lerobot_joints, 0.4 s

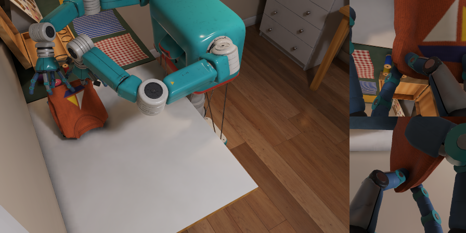R joints 95 28 -71 53 106 -62 -22, 639 1 183, 23 53 -81, 36 73 58, 2, tips 0 -7 123, 81 0 120, 0 9 125, -75 0 122. L joints 87 30 -54 81 -89 89 124, 506 10 184, 3 -33 -94, 56 79 -26, 4, tips 0 4 124, 75 0 122, 0 -13 124, -75 0 122. Torso joints 371. Base. Camera 618 933 982, -31 -57 -76, -88 48 0
{"right_j1.pos": 94.7, "right_j2.pos": 27.7, "right_j3.pos": -70.8, "right_j4.pos": 53.3, "right_j5.pos": 106.3, "right_j6.pos": -61.8, "right_j7.pos": -22.5, "right_grip.pos": 2, "right_thumb_x.pos": 0.0, "right_thumb_y.pos": -6.7, "right_thumb_z.pos": 123.4, "right_index_x.pos": 81.0, "right_index_y.pos": 0.0, "right_index_z.pos": 120.0, "right_middle_x.pos": 0.0, "right_middle_y.pos": 9.0, "right_middle_z.pos": 125.3, "right_ring_x.pos": -75.3, "right_ring_y.pos": 0.0, "right_ring_z.pos": 121.7, "left_j1.pos": 87.0, "left_j2.pos": 30.2, "left_j3.pos": -54.1, "left_j4.pos": 81.0, "left_j5.pos": -88.9, "left_j6.pos": 88.9, "left_j7.pos": 123.8, "left_grip.pos": 3, "left_thumb_x.pos": 0.0, "left_thumb_y.pos": 4.3, "left_thumb_z.pos": 124.3, "left_index_x.pos": 75.2, "left_index_y.pos": 0.0, "left_index_z.pos": 121.9, "left_middle_x.pos": 0.0, "left_middle_y.pos": -12.6, "left_middle_z.pos": 124.4, "left_ring_x.pos": -75.3, "left_ring_y.pos": 0.0, "left_ring_z.pos": 121.7, "t1.pos": 371.1, "forward.pos": 0.0, "left.pos": 0.0, "turn_left.pos": 0.0}

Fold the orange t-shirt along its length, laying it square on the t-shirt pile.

{"right_j1.pos": 87.7, "right_j2.pos": 31.7, "right_j3.pos": -69.9, "right_j4.pos": 55.0, "right_j5.pos": 106.3, "right_j6.pos": -62.5, "right_j7.pos": -28.1, "right_grip.pos": 0, "right_thumb_x.pos": 0.0, "right_thumb_y.pos": 1.4, "right_thumb_z.pos": 118.1, "right_index_x.pos": 85.1, "right_index_y.pos": 0.0, "right_index_z.pos": 117.4, "right_middle_x.pos": 0.0, "right_middle_y.pos": -8.1, "right_middle_z.pos": 115.4, "right_ring_x.pos": -75.4, "right_ring_y.pos": 0.0, "right_ring_z.pos": 121.6, "left_j1.pos": 85.4, "left_j2.pos": 21.8, "left_j3.pos": -58.4, "left_j4.pos": 74.6, "left_j5.pos": -93.6, "left_j6.pos": 83.1, "left_j7.pos": 125.3, "left_grip.pos": 0, "left_thumb_x.pos": 0.0, "left_thumb_y.pos": -5.8, "left_thumb_z.pos": 118.4, "left_index_x.pos": 76.0, "left_index_y.pos": 0.0, "left_index_z.pos": 121.8, "left_middle_x.pos": 0.0, "left_middle_y.pos": 3.0, "left_middle_z.pos": 115.9, "left_ring_x.pos": -76.0, "left_ring_y.pos": 0.0, "left_ring_z.pos": 121.2, "t1.pos": 371.0, "forward.pos": 0.1, "left.pos": 0.0, "turn_left.pos": 0.0}
